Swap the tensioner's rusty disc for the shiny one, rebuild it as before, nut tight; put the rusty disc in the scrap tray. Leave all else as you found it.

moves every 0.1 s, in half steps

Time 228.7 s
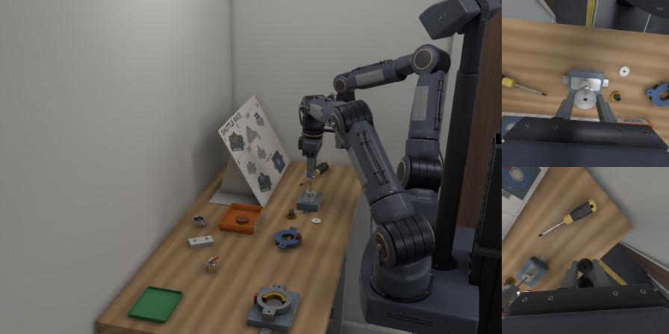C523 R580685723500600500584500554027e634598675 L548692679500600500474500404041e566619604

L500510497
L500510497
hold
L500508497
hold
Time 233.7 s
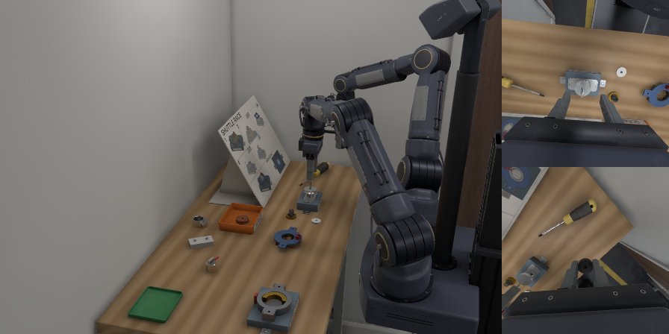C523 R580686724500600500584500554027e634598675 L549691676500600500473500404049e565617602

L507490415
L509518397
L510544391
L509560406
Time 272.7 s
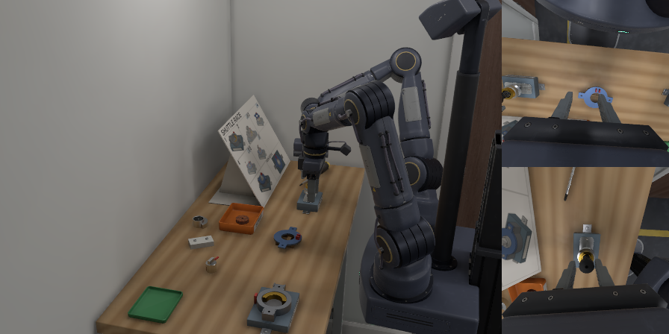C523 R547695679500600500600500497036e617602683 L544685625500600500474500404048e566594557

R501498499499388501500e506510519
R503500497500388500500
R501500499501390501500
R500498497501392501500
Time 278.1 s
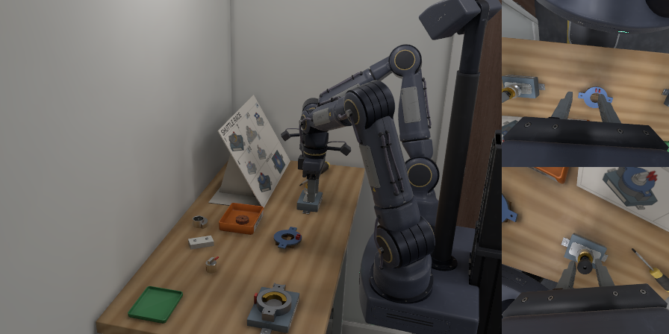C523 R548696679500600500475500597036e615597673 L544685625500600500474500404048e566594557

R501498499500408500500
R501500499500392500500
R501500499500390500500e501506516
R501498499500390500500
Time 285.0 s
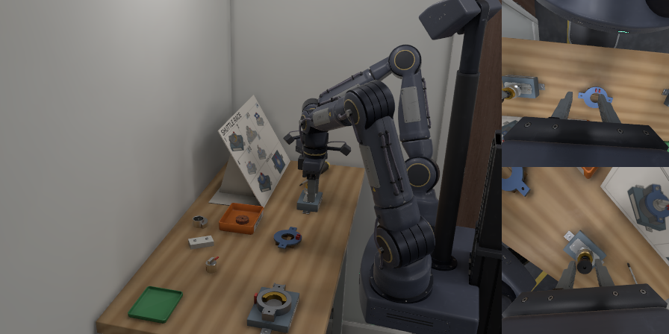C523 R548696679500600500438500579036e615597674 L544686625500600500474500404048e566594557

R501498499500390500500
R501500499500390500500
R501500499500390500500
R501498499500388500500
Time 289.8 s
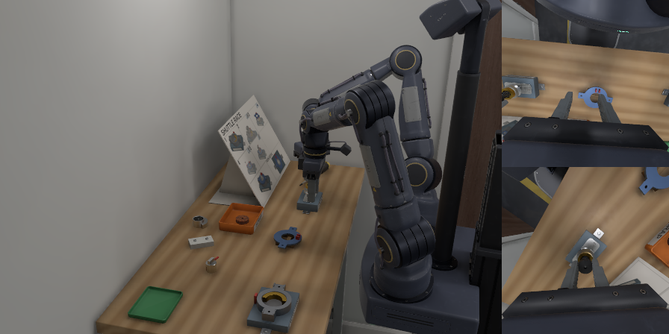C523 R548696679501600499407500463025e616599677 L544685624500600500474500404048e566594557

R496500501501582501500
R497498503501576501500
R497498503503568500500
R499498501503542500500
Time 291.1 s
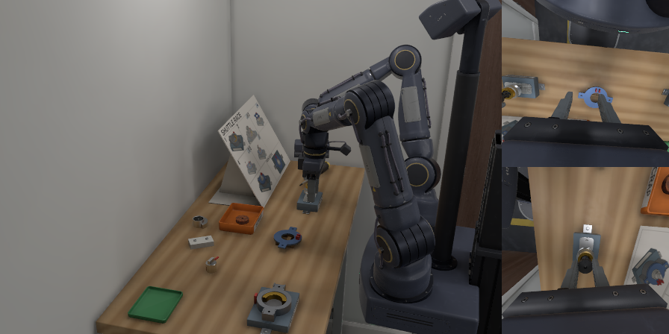C523 R548696679501600500400501510025e615598675 L544685625500600500474500404048e566594557

hold
hold
hold
R501500499500500500530
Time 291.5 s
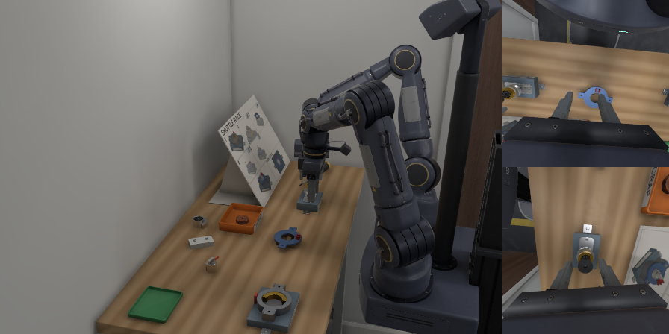C523 R548696679501600500400501510050e615598675 L544685625500600500474500404048e566594557

R500488497501504501500
R499472499
R504450504501504501500
R515430513
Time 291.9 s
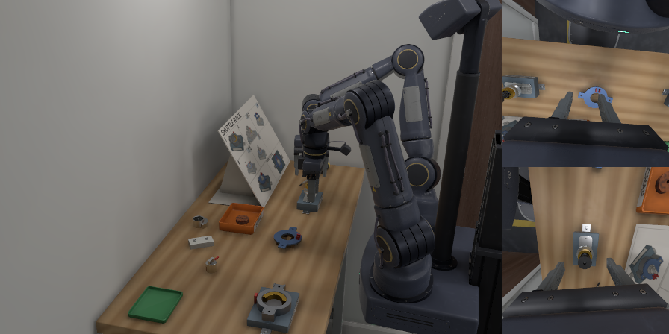C523 R548691679500600500401500512080e618597674 L544686625500600500474500404048e566594557

R537426529
R559440547
R569452559
R568462557
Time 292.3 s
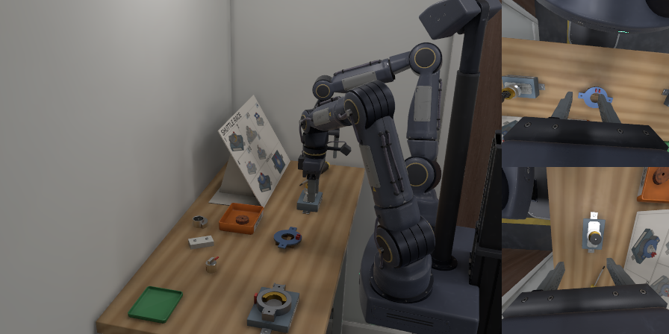C523 R558678688500600500401500513080e630595669 L544685625500600500474500404048e566594557

R557470545
R542480532
R523488517
hold
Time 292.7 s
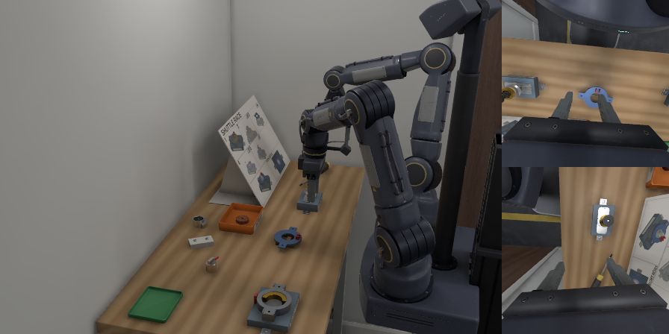C523 R567674696500600500401500513080e636594666 L544686625500600500474500404048e566594557

R503498500
hold
hold
hold
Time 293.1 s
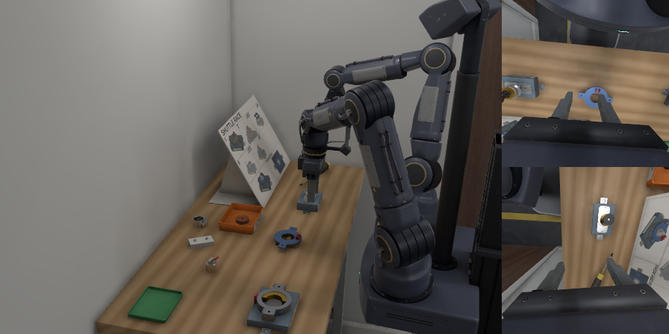C523 R567674696500600500401500513080e636594666 L544686625500600500474500404048e566594557

hold
hold
hold
hold
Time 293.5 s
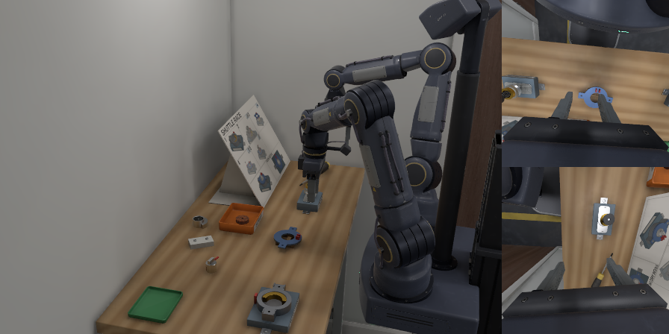C523 R567674696500600500401500513080e636594666 L544685625500600500474500404048e566594557

done
